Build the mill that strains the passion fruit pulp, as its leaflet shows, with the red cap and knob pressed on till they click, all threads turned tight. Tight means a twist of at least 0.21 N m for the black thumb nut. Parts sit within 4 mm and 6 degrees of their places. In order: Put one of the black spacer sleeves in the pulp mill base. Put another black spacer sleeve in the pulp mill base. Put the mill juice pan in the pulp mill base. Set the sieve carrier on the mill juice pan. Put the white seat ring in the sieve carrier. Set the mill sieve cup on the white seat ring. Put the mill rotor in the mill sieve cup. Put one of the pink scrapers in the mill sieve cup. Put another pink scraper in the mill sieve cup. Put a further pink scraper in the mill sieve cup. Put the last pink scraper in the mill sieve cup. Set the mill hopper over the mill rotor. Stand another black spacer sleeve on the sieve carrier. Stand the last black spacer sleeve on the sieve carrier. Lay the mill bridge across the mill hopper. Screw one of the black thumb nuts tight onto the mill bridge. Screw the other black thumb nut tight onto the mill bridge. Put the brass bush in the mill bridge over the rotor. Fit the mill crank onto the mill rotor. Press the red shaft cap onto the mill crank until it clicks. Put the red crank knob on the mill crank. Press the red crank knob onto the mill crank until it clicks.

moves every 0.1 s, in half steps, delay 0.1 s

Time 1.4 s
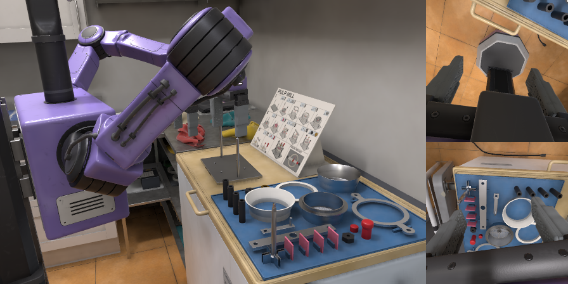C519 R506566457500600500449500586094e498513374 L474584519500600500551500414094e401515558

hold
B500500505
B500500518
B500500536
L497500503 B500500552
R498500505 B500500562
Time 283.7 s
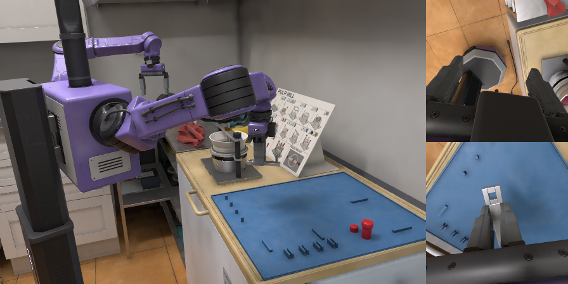C519 R529602502500600499538501592015e507531426 L433576638500600500599500486094e353526612

R473454630503546501500
R471458631502548499500
R472462632502548499500
R472464632504548499500
R472468632504548499500
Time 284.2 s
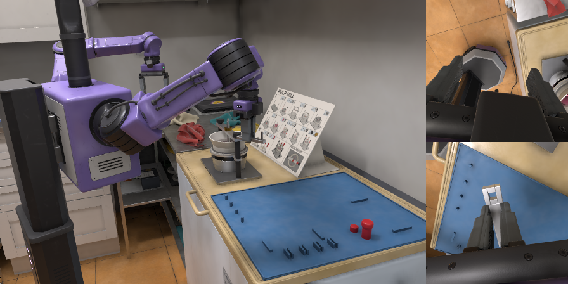C519 R524594526500600499565501576015e509525446 L433576638500600500599500486094e353526612

R470470635502548499500
R470476635502548499500
R470480635502548499500
R471486631502546499500
R474494621502542499500
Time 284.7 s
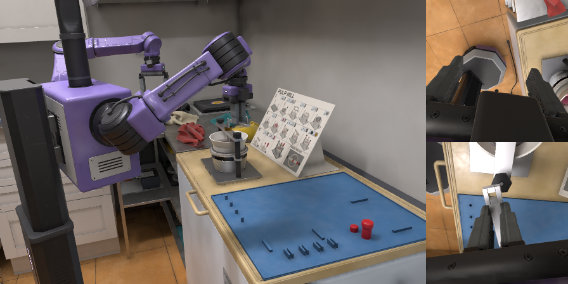C519 R517588554500600499587501550015e506523472 L433576638500600500599500486094e353526612

R480502596504534499500
R486510568504526499500
R494510538
R500506517502508499500
hold
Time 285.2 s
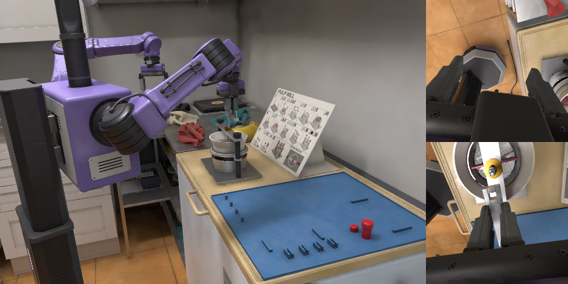C519 R513588573500600500596500528015e499527490 L433576638500600500599500486094e353526612

hold
R500500500
hold
R498502507500498500500
R494506519498496501500
R494512525498494501500
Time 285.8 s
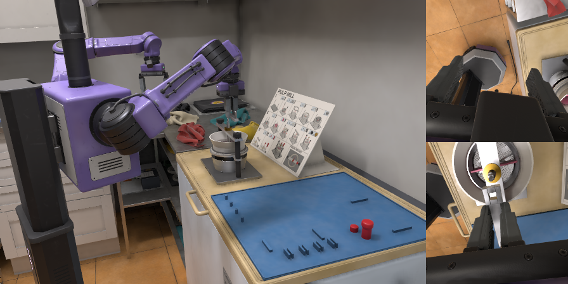C519 R513588574500600500596500527015e499528491 L433576638500600500599500486094e353526612

R495518521
R498520511
R499520504
R500520500
R500520500
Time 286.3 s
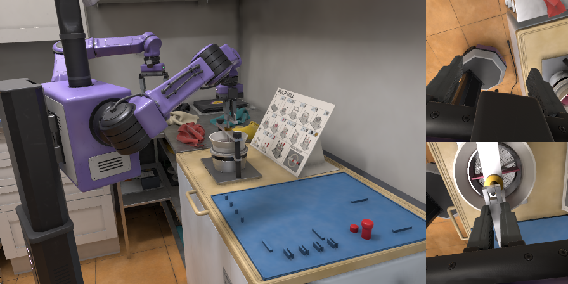C519 R512592577500600500596500529015e497531495 L433576638500600500599500486094e353526612

R500522500499502498500
R500522500499504498500
R499518498500506500500
hold
hold
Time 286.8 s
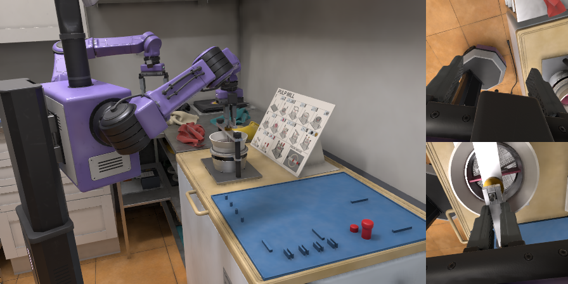C519 R512596577500600499596500527015e498532495 L433576638500600500599500486094e353526612

hold
hold
hold
R500502500500500500513
hold
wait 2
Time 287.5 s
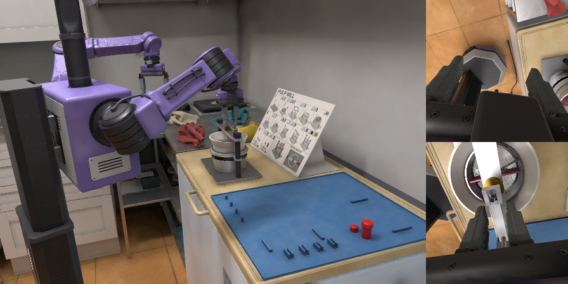C519 R512597577500600500596500527028e498533495 L433576638500600500599500486094e353526612

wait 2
R499476498500500500508
R502456495
R511440483500498500500
R524440464500496500500
R544452436
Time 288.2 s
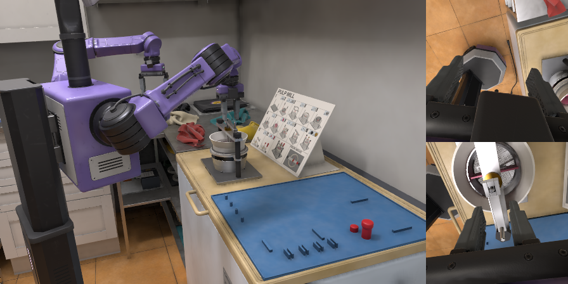C519 R513590576500600500596500527036e498530494 L433576638500600500599500486094e353526612

R562466411500494500500
R575486392500494500500
R580500383500492500500
R582512381
R582520381498494501500
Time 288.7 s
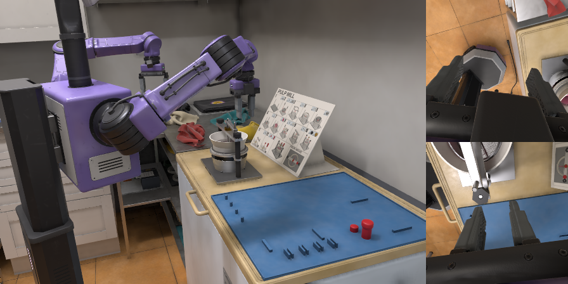C519 R526585557500600501595500531036e505525478 L433576638500600500599500486094e353526612

R582524381498494501500
R582530381498492501500e519506409
R580532382498492501500
R580536383
R579540384499494498500
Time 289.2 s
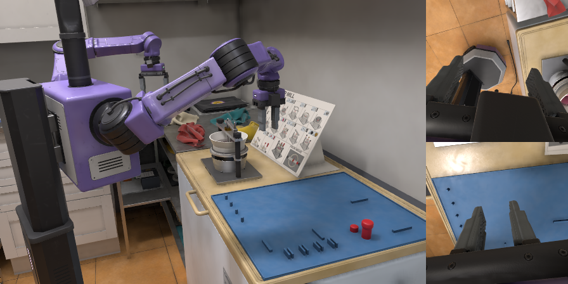C519 R544590532500600500593500536036e510526457 L433576638500600500599500486094e353526612

R577542385499494498500
R577544387499492498500
R577546387498492501500
R578550389498494501500
R578554389500494500500
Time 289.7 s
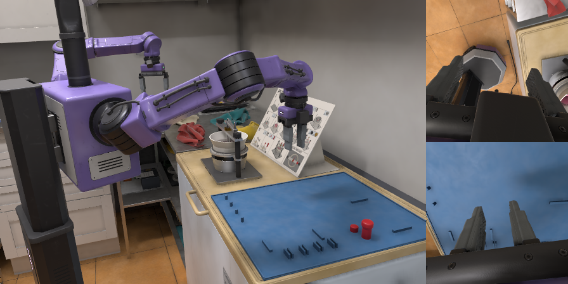C519 R560600509500600500591500541036e512531442 L433576638500600500599500486094e353526613

R576556389500494500500
R574560390499494498500
R573564392497494499500
R572568395499492498500
R569574398
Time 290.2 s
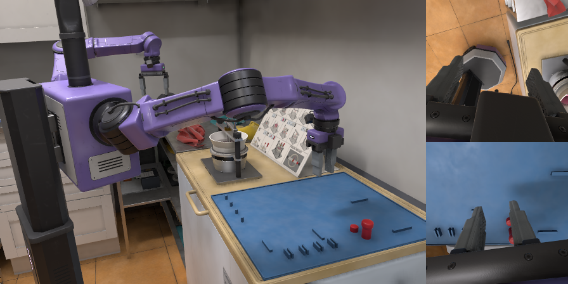C519 R576612486500600500589500545036e513539433 L433576638500600500599500486094e353526613

R566582403500494500500
R559590414500494500500
R551592427499494498500
R536582450499494498500
R522566471
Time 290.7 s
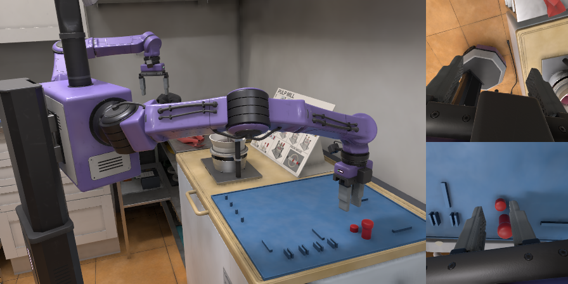C519 R589630467500600500587500549036e516549434 L433576638500600500599500486094e353526613

R511540488
hold
hold
hold
hold
hold
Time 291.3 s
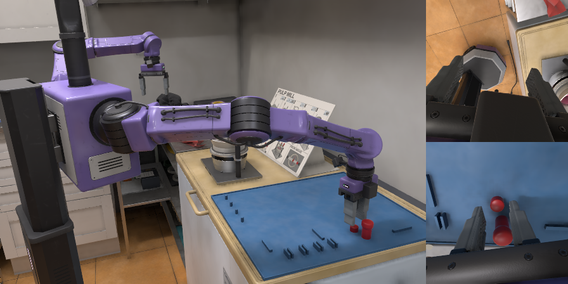C519 R591637465500600500587500550036e517554436 L433576638500600500599500486094e353526613

hold
R498500501
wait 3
R500514500
R501530502
R499540503
R499538503
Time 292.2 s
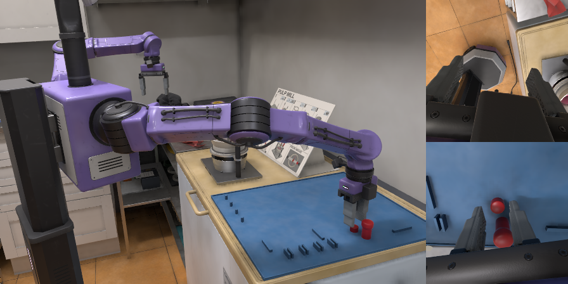C519 R591638465500600500587500550036e517555436 L433576638500600500599500486094e353526613

R500526500
hold
R500504500
hold
hold
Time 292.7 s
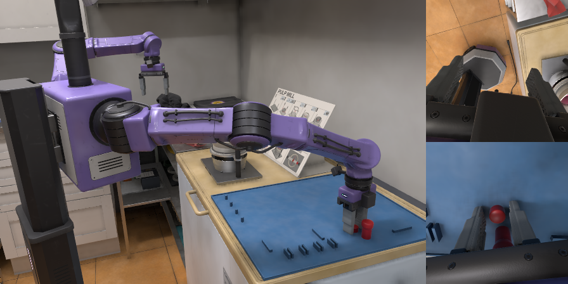C519 R591644465500600500587500550036e518558438 L433576638500600500599500486094e353526613

R500500500500500500464
hold
hold
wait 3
R498476501500502500500
R497450503500508500500
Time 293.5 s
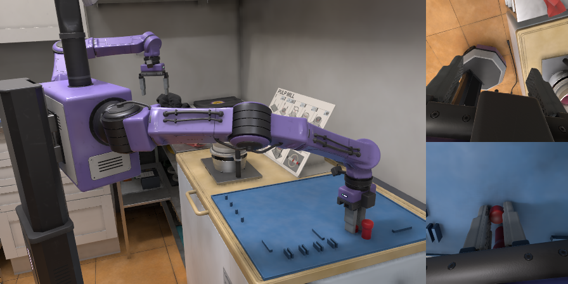C519 R591644465500600500587500550021e517558438 L433576638500600500599500486094e353526613

R489416517500520500500
R476396534500532500500
R462390555500540500500
R448394571499546503500
R439404587499546503500
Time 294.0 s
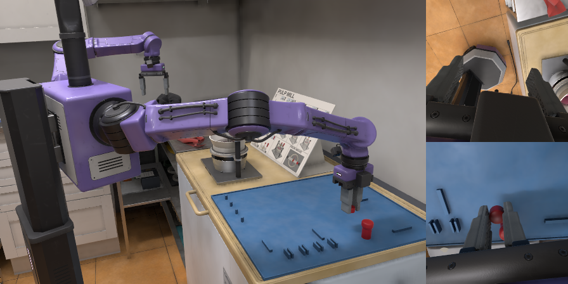C519 R588628470501600500593499536021e515549433 L433576638500600500599500486094e353526613

R433414595501548502500
R429424601500546500500
R425432606500546500500
R423438609501546502500
R422444611501546502500
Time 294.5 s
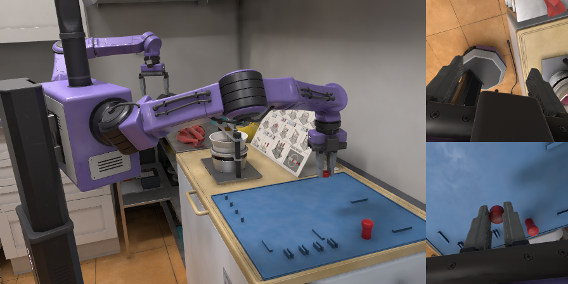C519 R574610489501600500600499503021e513539433 L433576638500600500599500486094e353526613

R422450611501546502500
R420454612500546500500
R420456612500548500500
R419460615500548500500
R419462615501546502500
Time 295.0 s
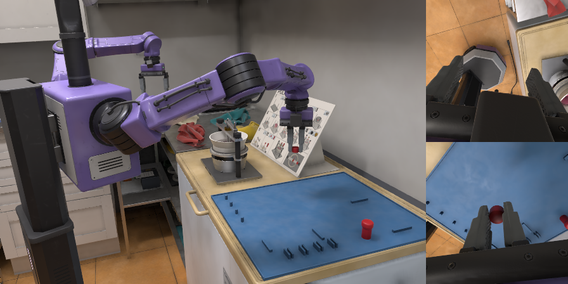C519 R558599512501600500595499470021e513532443 L433576638500600500599500486094e353526613

R417466615501546502500
R417468615502546499500
R417472615502546499500
R420472617502546499500
R418474617500546500500
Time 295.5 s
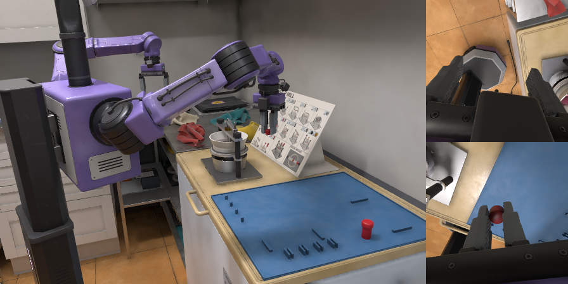C519 R540592536500600499580499440021e511527458 L433576638500600500599500486094e353526612

R418478617500546500500e467488600
R418482617500546500500
R418484617502546499500
R418486617502546499500
R419490615502544499500
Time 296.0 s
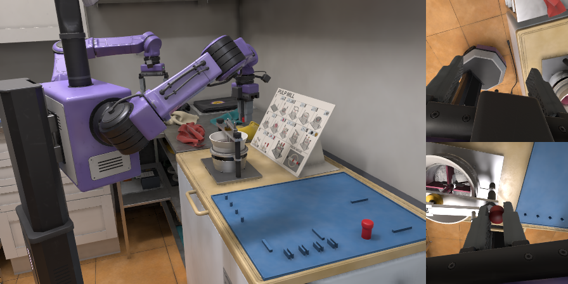C519 R523588561500600499556499417021e504525480 L433576638500600500599500486094e353526612

R425496606502542499500
R439504587502534499500
R456510564502526499500
R476510536
R491506516502508499500
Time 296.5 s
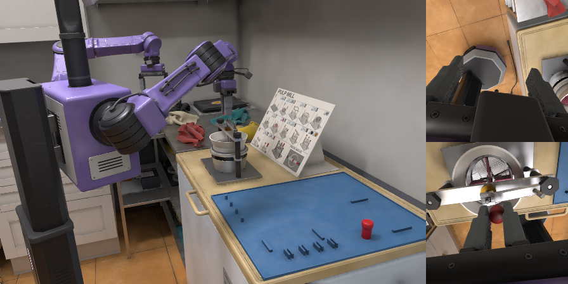C519 R508587581500600499530499405021e493530499 L433576638500600500599500486094e353526612

hold
hold
hold
hold
hold
R501500497
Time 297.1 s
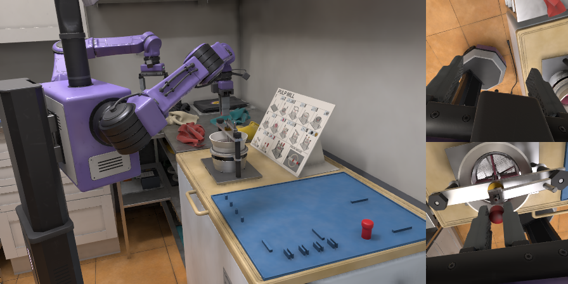C519 R507588583500600500527500404021e492531501 L433576638500600500599500486094e353526612

R503500497
hold
hold
hold
R511506502
R521510505
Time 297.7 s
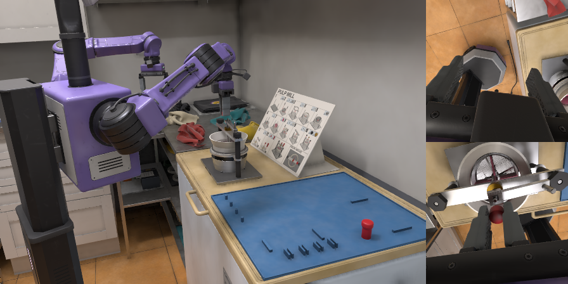C519 R507588583500600500527500404021e492531500 L433576638500600500599500486094e353526612

R521516505
R514518504
R505520502
R502520499
R500520500
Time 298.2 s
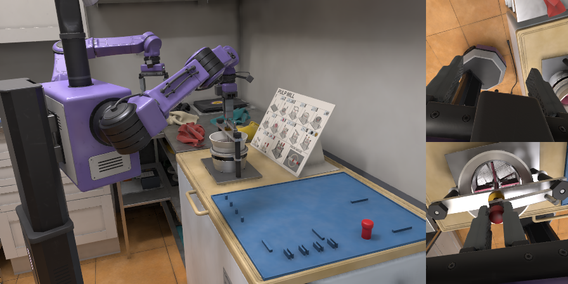C519 R510591584500600500527500404021e492533502 L433576638500600500599500486094e353526612

R500520500
R500522500
R500522500
hold
R502522499
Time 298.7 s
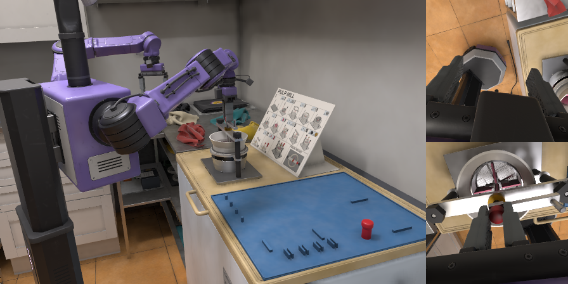C519 R510594584501600501527500404021e493534502 L432576638500600500599500486094e353526612

hold
hold
R502510499
R502502499
R502498499
hold
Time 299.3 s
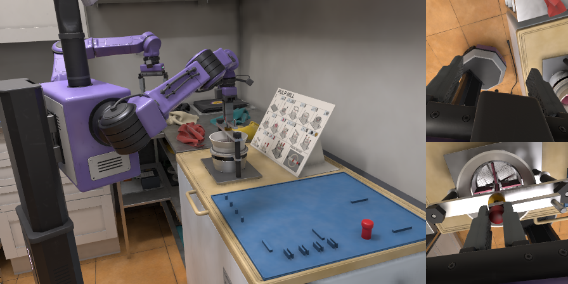C519 R510594584500600500527500404021e493534502 L432576638500600500599500486094e353526613

R499496498
R499496498500500500500
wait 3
R499498498500500500513
hold
hold
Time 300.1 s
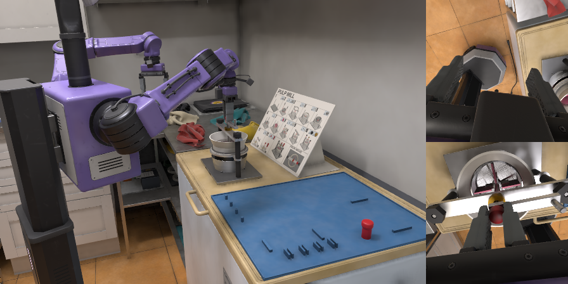C519 R511593584500600500527500404032e493534502 L433576638500600500599500486094e353526612

R500500500
hold
hold
hold
R500480500500500500510
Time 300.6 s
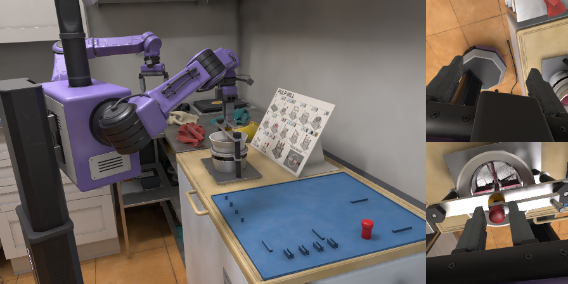C519 R511593584500600500527500404034e493534502 L433576638500600500599500486094e353526612

R501464497500498500500
R512454481500490500500
R526460457500482500500
R547472429500472500500
R564484404500464500500
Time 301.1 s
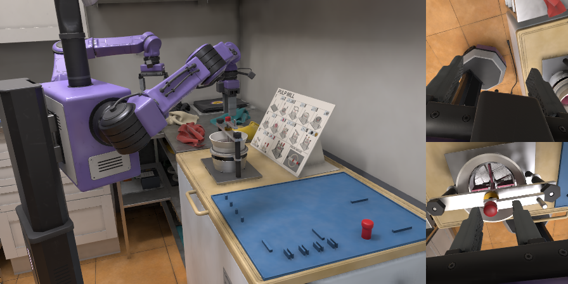C519 R513586580500600500533500406044e494531499 L432576638500600500599500486094e353526612

R573496388498458501500
R578506382498456501500
R577512380498454501500e543486396
R577516380498454501500e537492398
R577518380498454501500e531498400
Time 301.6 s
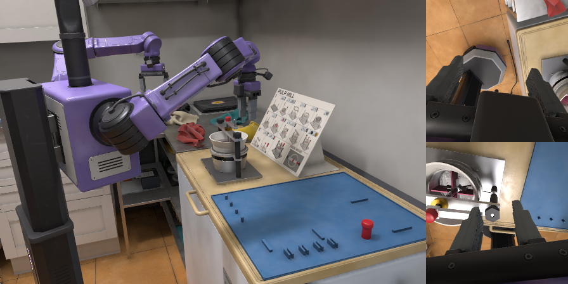C519 R528586557500600500560500420044e505526479 L433576638500600500599500486094e353526612

R579520380498456501500e526504404
R577522380498456501500e521508408
R578526382498456501500e516512412
R576526383500454500500
R578528382500454500500
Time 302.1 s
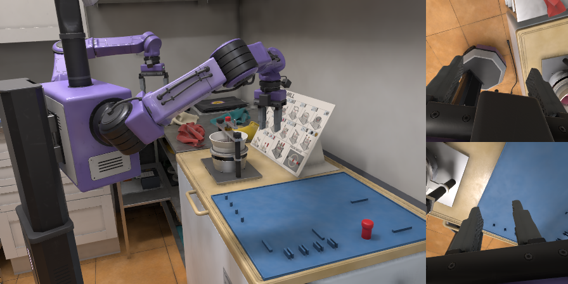C519 R545591533500600500582500443044e510526458 L433576638500600500599500486094e353526612

R576530383498454501500
R576532383498456501500
R577532385498456501500
R577534385500456500500
R577536385499454498500
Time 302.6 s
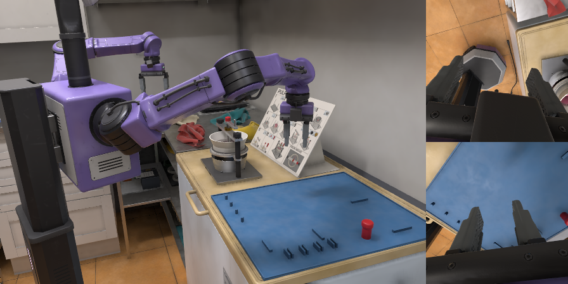C519 R561597509500600500596500473044e512531443 L433576638500600500599500486094e353526612

R577540385499454498500
R575542385500454500500
R575546385498456501500
R573548388498456501500
R573552388499454498500
